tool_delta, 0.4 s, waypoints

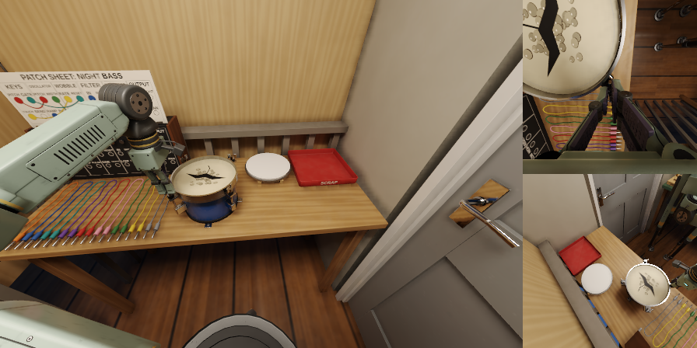R -281 357 379, 0 100 0, 9 0 -100, 5. Head -16 39. Camera 533, 0 63 78, 100 0 0

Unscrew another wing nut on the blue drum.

R500500500501500443495
